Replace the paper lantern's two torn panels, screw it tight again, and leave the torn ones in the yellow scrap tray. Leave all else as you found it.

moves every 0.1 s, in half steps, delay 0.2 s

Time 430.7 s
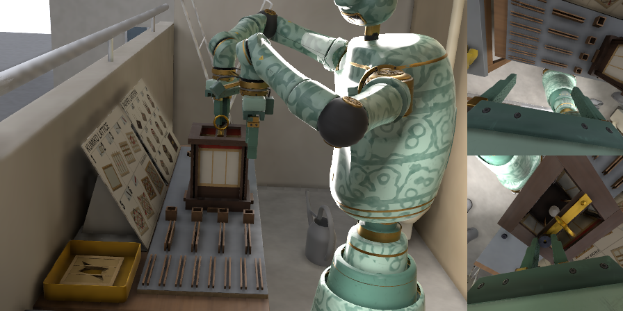C518 R498605652500600500436500423024e529537715 L516596557501600500498500600110e556563500

R500502500497612501500
R500502500500612500500
R500502500500610500500
R500502500500610500500
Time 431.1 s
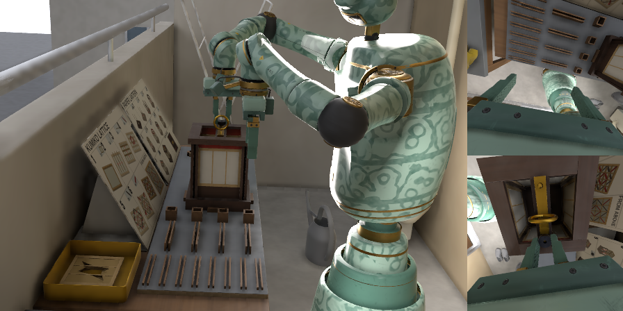C518 R498605652500600500400500496024e529540716 L516596557501600500498500600110e556563500

R498502499499612502500
R498502499499612502500
R498502499499612502500
R498502499500610500500
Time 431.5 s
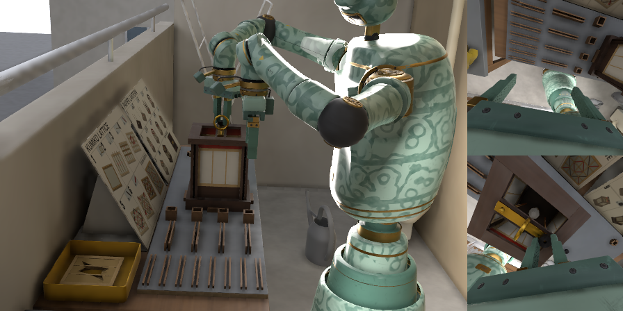C518 R498605652500600500430500572024e528542716 L516596557501600500498500600110e556563500

R498502499497610501500
R498502499499612502500
R500502500500612500500
R500502500500610500500
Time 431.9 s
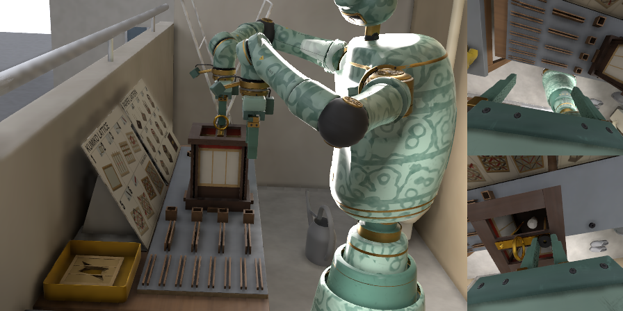C518 R498605651500600500506500600024e528545716 L517596557501600500498500600110e556563500

R500502500500610500500
R500502500497612501500
R499502502497612501500
R499502502500612500500
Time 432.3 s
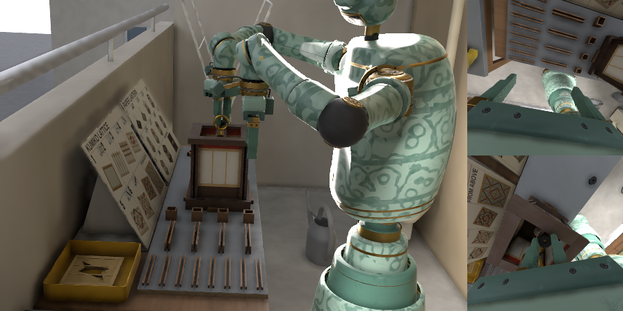C518 R498605651500600500578500562024e527548717 L516596557501600500498500600110e556563500

R500502500500612500500
R500502500500604500500
R500502500498564499500
hold
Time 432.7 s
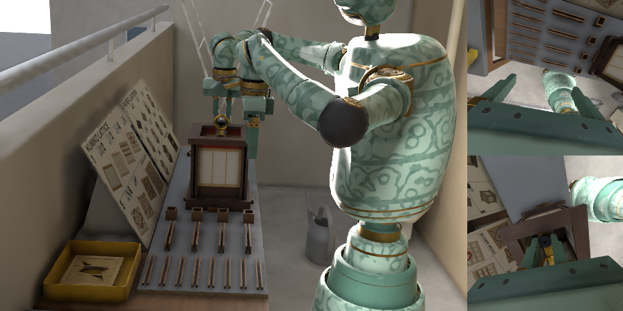C518 R498605651500600500599500484024e527552717 L516596557501600500498500600110e556563500

R500502500500504500500
hold
hold
R500502500500500500510
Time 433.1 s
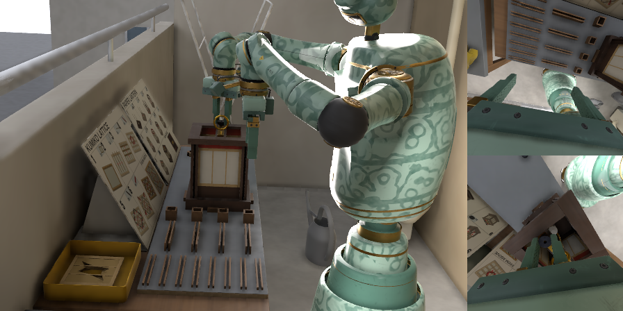C518 R498605651500600500590500456024e526554717 L516596557501600500498500600110e556563500

R500502500500494500500
R502502501500456500500
R502500501500414500500
R502500501502392501500
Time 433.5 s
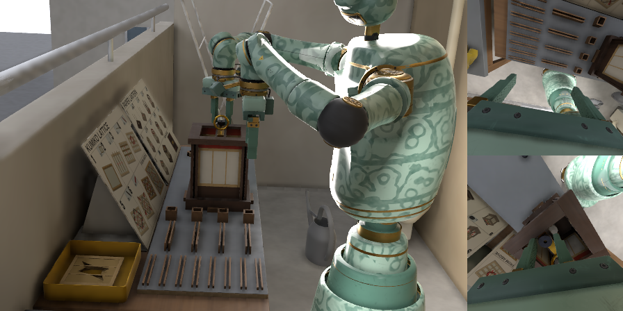C518 R498606651500600500590500456034e526554717 L516596557501600500498500600110e556563500

R501502498502388501500
R503502499500388500500
R500500500500390500500
R502502501500390500500
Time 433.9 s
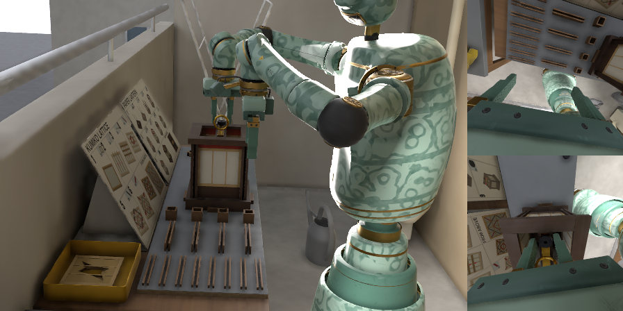C518 R498605652500600500598500518034e527550717 L516596557501600500498500600110e556563500

R502502501500390500500
R500500500499390502500
R500500500499388502500
R502502501502388501500
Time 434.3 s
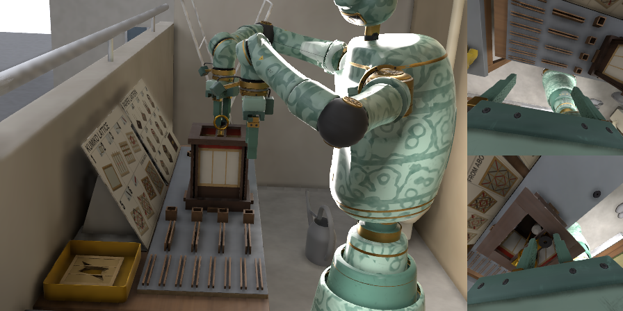C518 R498606651501600500552500585034e527546717 L516596557501600500498500600110e556563500

R502502501502388501500
R501500498500388500500
R500502500500390500500
R500502500500390500500
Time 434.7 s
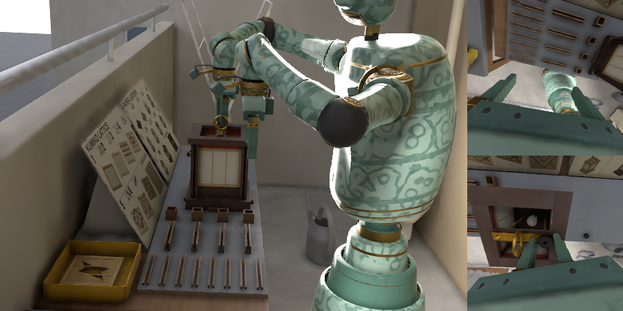C518 R498605652500600500472500596034e528543716 L516596557501600500498500600110e556563500

R502502501502388501500
R503500499502388501500
R502500501500390500500
R500502500500390500500
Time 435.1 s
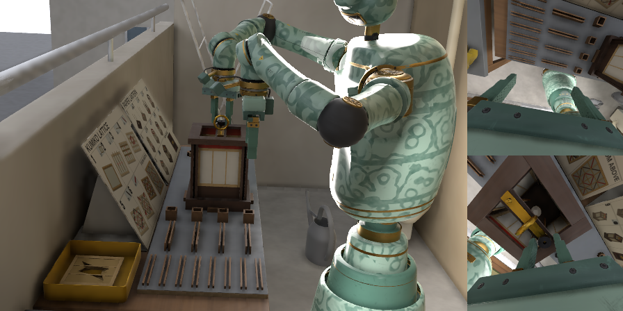C518 R498606652500600500406500534034e529540716 L516596557501600500498500600110e556563500

R500502500500390500500
R500502500500388500500
R500500500502388501500
R502500501502390501500
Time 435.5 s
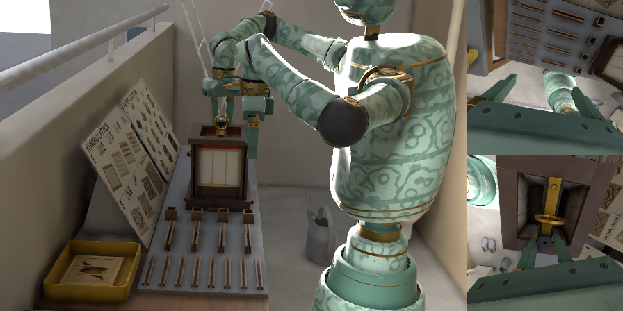C518 R498606651500600500412500453034e529538715 L516596557501600500498500600110e556563500

R503502499501390498500
R502502501501388498500
R500502500500396500484
R500502500500434500500
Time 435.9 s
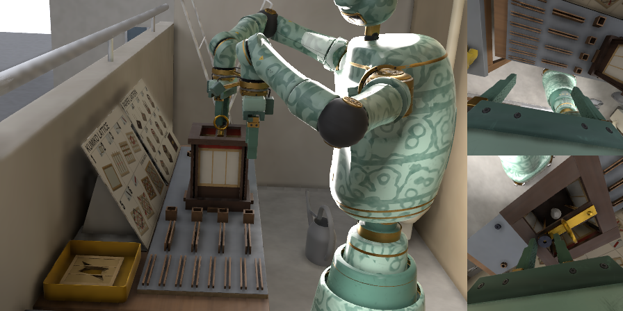C518 R498605651500600500475500403034e530537715 L516596557501600500498500600110e556563500

R502502501502482501500
R502502501500538500500
R502502501500580500500
R502502501500600500493
